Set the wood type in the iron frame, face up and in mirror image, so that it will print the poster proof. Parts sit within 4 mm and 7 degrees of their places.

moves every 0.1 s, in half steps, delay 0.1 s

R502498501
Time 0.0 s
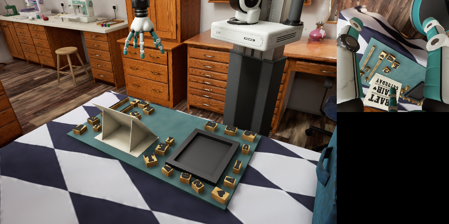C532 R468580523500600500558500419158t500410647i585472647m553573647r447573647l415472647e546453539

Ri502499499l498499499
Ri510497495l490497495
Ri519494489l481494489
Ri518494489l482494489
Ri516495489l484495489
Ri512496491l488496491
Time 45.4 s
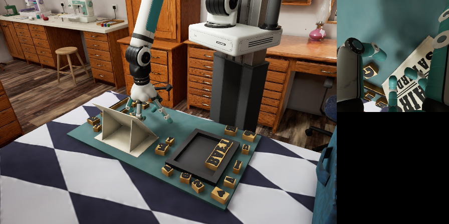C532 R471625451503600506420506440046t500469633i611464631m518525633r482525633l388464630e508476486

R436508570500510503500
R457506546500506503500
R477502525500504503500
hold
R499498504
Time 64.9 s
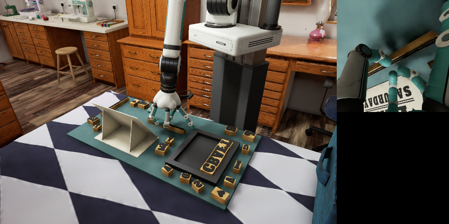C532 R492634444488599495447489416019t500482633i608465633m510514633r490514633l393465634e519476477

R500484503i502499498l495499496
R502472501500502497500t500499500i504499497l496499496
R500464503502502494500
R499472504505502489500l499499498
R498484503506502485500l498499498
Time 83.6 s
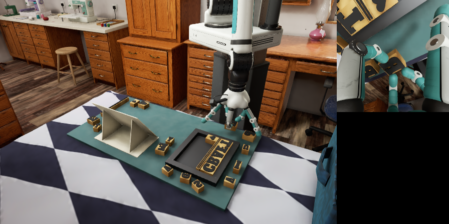C532 R556627434500600500553500585035t500473633i602467639m515521633r486521633l398467638e556469472

R477482481500580500500
R475490480500588500500
R473494479500590500500
R474498481500592500500
R475498480500592500500
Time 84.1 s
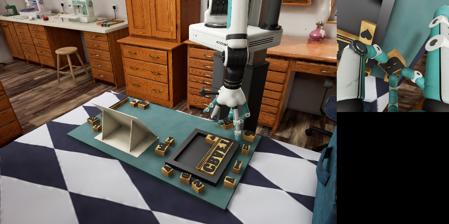C532 R550624429500600500594500534035t500473633i601468639m514521633r486521633l399467639e553468472

R474498481500592500500
R473498479499592502500
R474500481499592502500
R475500480498590499500
R475498480498590499500
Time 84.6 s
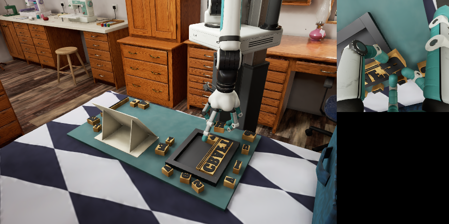C532 R542624423500600500583501444035t500473633i601468639m514521633r486521633l399467639e548471470

R473498479500592500500t500503498i504498497m500498499r499497499l501500500
R474500481500592500500
R474500481499592502500
R473502479499592502500
R475504480500592500500
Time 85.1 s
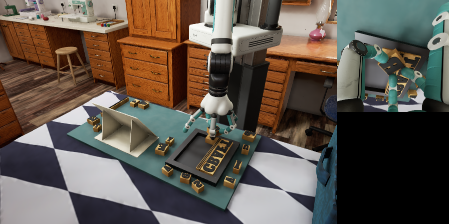C532 R535624417500600500514500401036t500473633i605466636m514521633r485521633l401468639e545474468

R476508483498586499500
R477508484497578500500
R485506490500558500500
R492502494500534500500
R496500499500514500500
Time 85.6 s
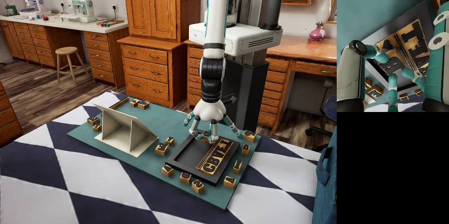C532 R530627413500600500452500412036t500473633i605466636m514521633r485521633l400468639e542478466

R499498502
hold
hold
hold
R500498503501500498500
R499502502503500495500
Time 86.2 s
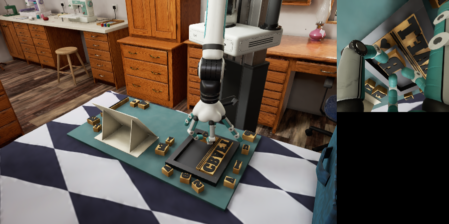C532 R529627412500600501446501416036t500473633i605466636m514521633r485521633l400468639e542478466

R497510500505498493500
R499522502
R500528503
R503522502
R506514502m501498500r500498499
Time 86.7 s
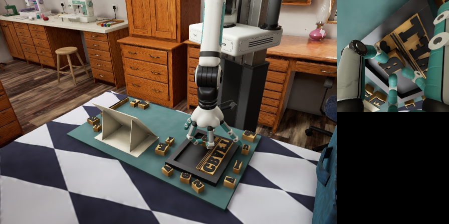C532 R529632412503600503447504415036t500473633i605466636m514521633r485521633l400468639e540483463

R508506503t500501499m500499500r500499500
R508502503t500499500m500501500r500501500
Rm500501500r499501500
Rt500498501m501501500
Rt500498500m501501500r499501500
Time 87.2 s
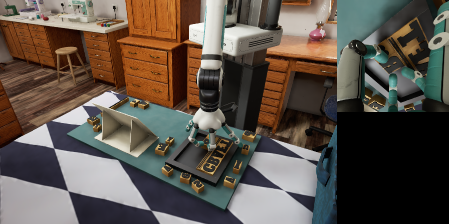C532 R531634412503600503447504415037t500473633i605466636m515522633r485521633l400468639e541483462

Rt500496500m502502500r498502500
hold
Rt500496501
hold
R502494504
R502488504t500499500i508498493m499498500r501498500l487496490
R502476501500502500500t500505500m497495500r503496500
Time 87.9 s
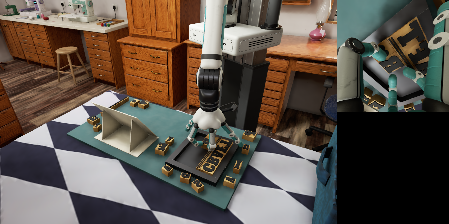C532 R531633412503600503447504415044t500468633i605466636m517524633r483523633l400468639e541483462

R502468497500508500500t500509500r503496500
R510466485500526500500t500507500i503499497m499498500r502498500
R521472473502546501500t500502498i500500499m498497498r503496498l500500501
R532480459500568503500t500501500i501499499m499498500r501499500l499500499
R538486451499582504500t500501499m499499499r500499499
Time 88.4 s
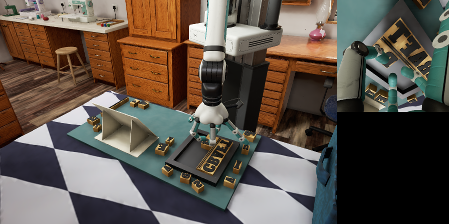C532 R534626408503600503428504431031t500475632i610464632m514519632r487519632l388464630e544480464

R538490446499588504500t500503499i501499499m499499499r501499499l503501502
R538494446500590503500t500501500i502499498m500499500r500499500l499500499
R540500447500592503500i501500499l499500500
R539504449498590503500t500501500i499501501m499499500r501499500l501500501
R536506452498582503500t500501500i501500499m500500501r500500501l499499500
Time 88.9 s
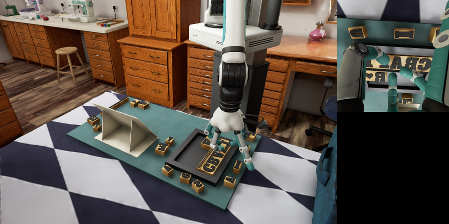C532 R543625394501600502400501497029t500477632i612463630m513517632r487518632l388464629e549485460

R532508459499572502500
R521506473499550502500
R509502487497526500500
R504498498497510500500
hold
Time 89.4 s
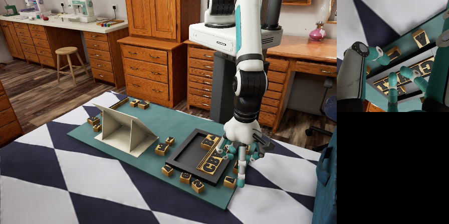C532 R549627385500600500413500550028t500478632i613463629m513518633r487518633l388463629e553491456

hold
hold
R500504503
R500512503
R501528506500498500500
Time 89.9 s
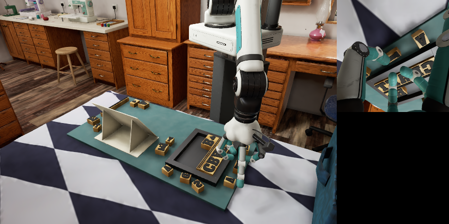C532 R550628385500600500414500550028t500478632i613463629m513518633r487518633l388463629e553492455

R501536506
R501532506500498500500
R500518503t500501501m498498500r502498500
R500508503t500505501m496495500r504495500
R500502503t500508500m495493499r505493499
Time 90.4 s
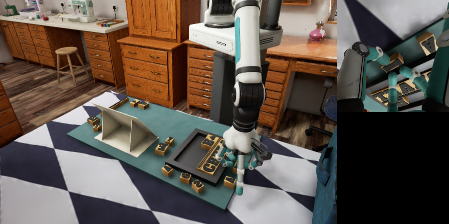C532 R550635385500600500413500549026t500478633i613463629m512517633r488517633l388463629e553496453

Rt500510499m497495499r503495499
R500498503t500505499m497495499r503495499
Rt500501498i499500501m499498498r501498498l501500501
Rt500501497i495501504m498497497r502497497l505502504
Rt500502497i494502505l506502505
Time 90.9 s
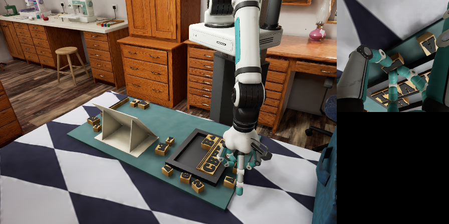C532 R550636385500600500413500549016t500483633i612463630m509513633r491513633l389464630e553497453

R500492503i494502505m499498498r501498498l506502505
R500482503i494502505l505502504
R500466503500498500500i494502505l505502504
R497454505500492500500i494502504m500498499r500498499l505502504
R486456512500476500500
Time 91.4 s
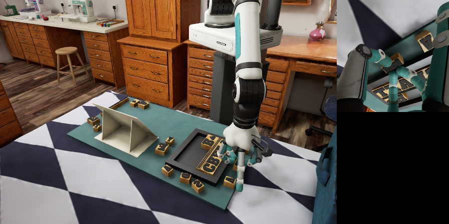C532 R550631385500600500412500548016t500483632i603466637m508513632r492513632l396466636e553494454

R475466524500456500500l503501502
R464476536500434500500
R455484542500420500500
R450492546500412500500
R450496546500410500500
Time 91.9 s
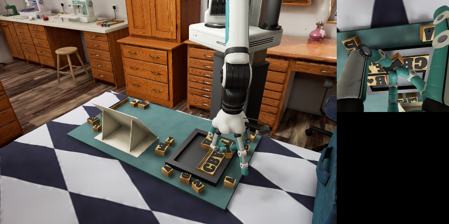C532 R541624393500600500400500497016t500483632i600467639m508513632r492513632l400468639e549485459

R453500545502410501500i499500501m501497499r499498499
R453506545502412501500
R455510542500418500500
R462510537500428500500
R474506526502452501500r501499499l501500501
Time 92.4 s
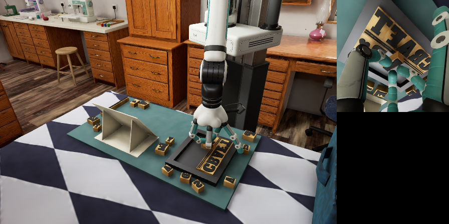C532 R528626404500600500432500427016t500483633i600467639m509512633r491512632l400468639e542481463

R487502515502474501500
hold
hold
hold
R500498503500502503500
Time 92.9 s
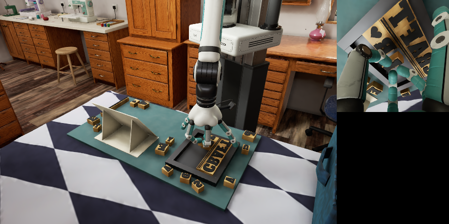C532 R526627406500600500446500416016t500483633i599467640m509512633r491512632l401468640e540481464

R500498503502504504500
R500502503504508508500
R500508503507510510500
R500518503506508509500
R502524501
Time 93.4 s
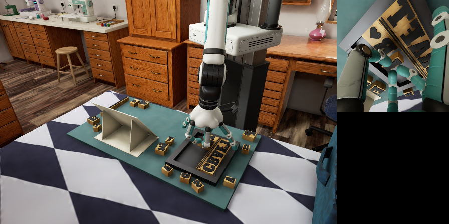C532 R525629407494600505441500419016t500483633i599467640m509512633r491512632l401468640e542482462

R503522502
R506512502t500502499m500498499
R508506503t500501500m500499500
R508506503t500499500m500501500r500501500
R505502503m501501500r499501500
